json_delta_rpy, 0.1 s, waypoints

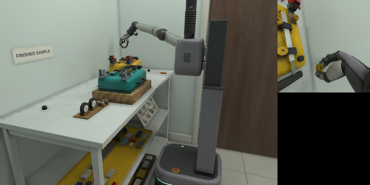R 650 -393 986, 10 -18 -98, 86 51 0, 18, tips 13 23 104, 20 55 105, 5 52 105, -8 36 47. Base. Camera -99 1273 1153, 33 -89 -31, -94 -34 -1

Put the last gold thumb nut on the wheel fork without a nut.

{"arm": {"position": {"x": 0.7, "y": 1.4, "z": 0.2}, "rotation": {"roll": 0.0, "pitch": 0.2, "yaw": -0.5}, "grip": 0.04, "thumb": {"thumb_x": 0.9, "thumb_y": 12.0, "thumb_z": -3.5}, "index": {"index_x": -1.1, "index_y": -6.0, "index_z": -1.8}, "middle": {"middle_x": -0.2, "middle_y": -5.5, "middle_z": -2.0}, "ring": {"ring_x": 0.0, "ring_y": -0.9, "ring_z": 0.8}}, "base": {"forward": 0.2, "left": 114.6, "turn_left": 0.0}}
